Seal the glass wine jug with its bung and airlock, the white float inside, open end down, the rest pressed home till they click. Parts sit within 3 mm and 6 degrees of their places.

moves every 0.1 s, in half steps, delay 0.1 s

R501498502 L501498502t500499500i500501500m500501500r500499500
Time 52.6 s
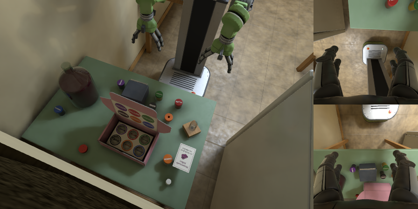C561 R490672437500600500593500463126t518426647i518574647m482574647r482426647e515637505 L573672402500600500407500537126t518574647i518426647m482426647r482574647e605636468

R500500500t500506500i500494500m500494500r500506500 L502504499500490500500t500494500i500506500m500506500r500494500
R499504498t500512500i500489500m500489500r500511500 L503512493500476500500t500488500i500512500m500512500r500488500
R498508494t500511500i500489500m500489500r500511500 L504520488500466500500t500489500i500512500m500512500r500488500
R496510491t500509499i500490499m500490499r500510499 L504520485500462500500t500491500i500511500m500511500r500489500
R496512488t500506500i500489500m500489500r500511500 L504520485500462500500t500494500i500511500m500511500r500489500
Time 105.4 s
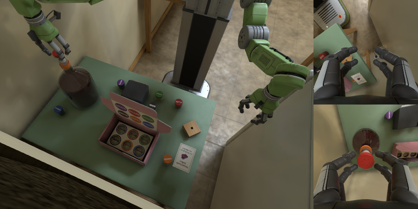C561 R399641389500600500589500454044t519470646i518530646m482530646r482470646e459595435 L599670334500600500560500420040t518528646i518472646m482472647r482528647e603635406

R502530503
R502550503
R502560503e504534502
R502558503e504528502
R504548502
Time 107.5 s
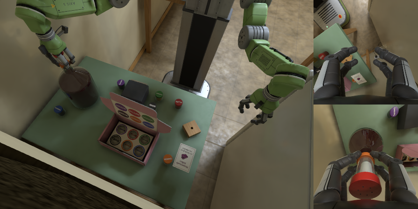C561 R399657389500600500589500454018t520484644i518517645m482518645r482481645e461604436 L599670334500600500560500420040t518528646i518472646m482472647r482528647e603635406

R505518504500500497500
R505524504
R505530504502500496500
R506532505
hold
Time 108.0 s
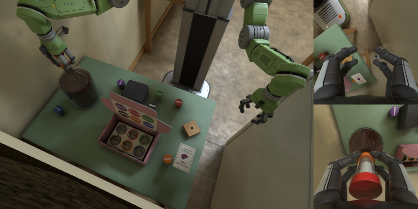C561 R399658389500600500589500454017t520484644i518517644m482518644r482482644e460604435 L600670334500600500560500420040t518528646i518472646m482472647r482528647e603635406

hold
R503522505
R503514505500500500500
R502504503
R502498503
R501494502
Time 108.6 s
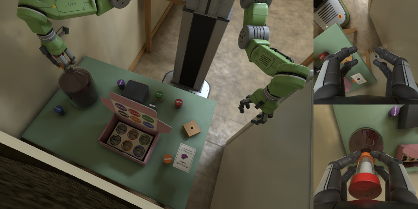C561 R399658389499600500589501454017t520484644i518517644m482518644r482482645e461605436 L599670334500600500560500420040t518528646i518472646m482472647r482528647e603635406

R502492503
hold
hold
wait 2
Rt499517492i500475488m500475488r500526488
Rt500499500i500499500m500499500r500501500
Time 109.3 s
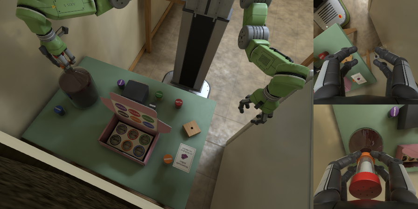C561 R399658389500600500589500454018t520484644i518517644m482518644r482482645e461605436 L599670334500600500560500420040t518528646i518472646m482472647r482528647e603635406

Ri500501500m500501500r500499500
Rt500499500r500499500
Rt500499499i500500499m500500499r500499499
Rt500498499i500501499m500501499r500499499
Rt499489501i500509500m500509500r500491500
Rt499487502i500512501m500511501r500488501
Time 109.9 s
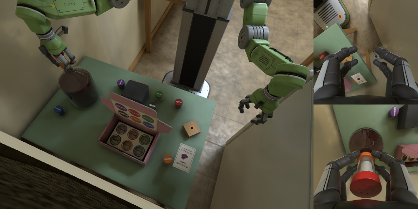C561 R399657389499600500589500454025t520480644i518521645m482522645r482478645e461604436 L599670334500600500560500420040t518528646i518472646m482472647r482528647e603635406

Rt499491502i500512501m500510501
R503498500i500505501m500504501r500496501
R503488500
R503470500t499499500
R501446502
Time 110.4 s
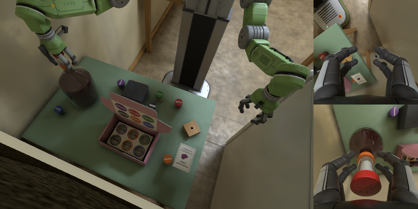C561 R399656389500600500589500454048t519469646i518533646m482532646r482467646e461604436 L599670334500600500560500420040t518528646i518472646m482472647r482528647e603635406

R502426503
R505410507
R505404511
R506414533
R511442565
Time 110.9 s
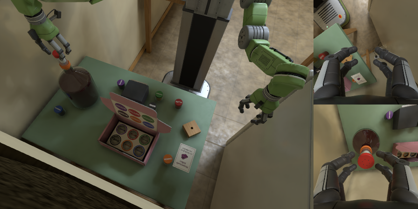C561 R399637390499600500589501454049t518468646i518532646m482532646r482468646e460593435 L599670334500600500560500420040t518528646i518472646m482472647r482528647e603635406

R516468589
R515486595
R514494583
R510500564
R508502539
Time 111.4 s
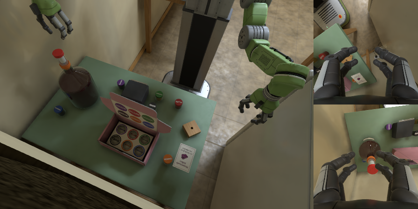C561 R402629409499600499589501454049t518468646i518532646m482532646r482468646e466591447 L599670334500600500560500420040t518528646i518472646m482472647r482528647e603635406

R504502517
hold
hold
R502500503
hold
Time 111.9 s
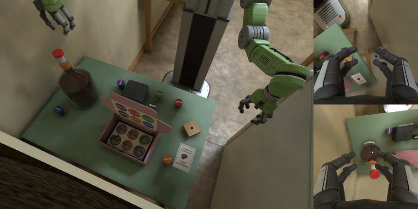C561 R403629413499600500589500454049t518468646i518532646m482532646r482468646e467591450 L599670334500600500560500420040t518528646i518472646m482472647r482528647e603635406

hold
R502500503
hold
hold
R501498502
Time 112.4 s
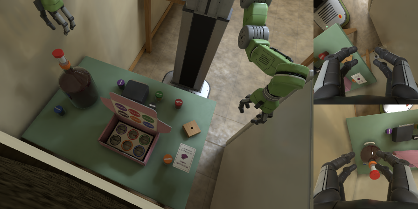C561 R403630414500600500589500454049t518468646i518532646m482532646r482468646e467591450 L599670334500600500560500420040t518528646i518472646m482472647r482528647e603635406

hold
R502498503
hold
hold
hold
hold
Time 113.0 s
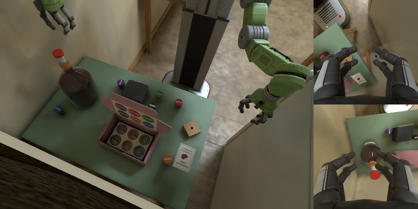C561 R403630414500600500589500454049t518468646i518532646m482532646r482468646e467591450 L599670334500600500560500420040t518528646i518472646m482472647r482528647e603635406

hold
hold
hold
hold
hold
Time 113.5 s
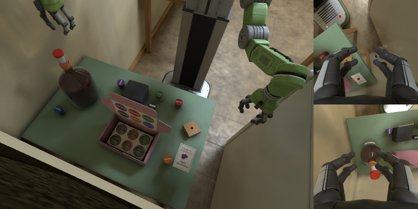C561 R403630414500600500589500454049t518468646i518532646m482532646r482468646e467591450 L599670334500600500560500420040t518528646i518472646m482472647r482528647e603635406

done
